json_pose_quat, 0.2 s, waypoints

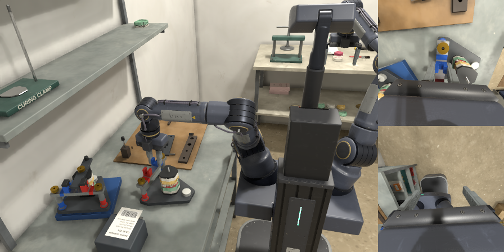R 418 -155 311, 0 0 -100, 0 -100 0, 110. L -167 526 115, 0 1 -100, -14 -99 -1, 27. Base. Camera -953 124 799, 81 26 -53, 27 -96 -7
{"right": {"position": [0.418, -0.155, 0.311], "rotation": [0.001, -1.000, 0.000, 0.001], "gripper": 0.110}, "left": {"position": [-0.167, 0.526, 0.115], "rotation": [0.004, -0.997, 0.072, 0.002], "gripper": 0.027}, "base": [0.000, 0.000, 0.000]}

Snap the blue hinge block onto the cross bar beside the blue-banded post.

{"right": {"position": [0.418, -0.154, 0.311], "rotation": [0.000, -1.000, 0.000, 0.000]}, "left": {"position": [-0.166, 0.526, 0.101], "rotation": [0.001, -0.997, 0.073, 0.001], "gripper": 0.016}}
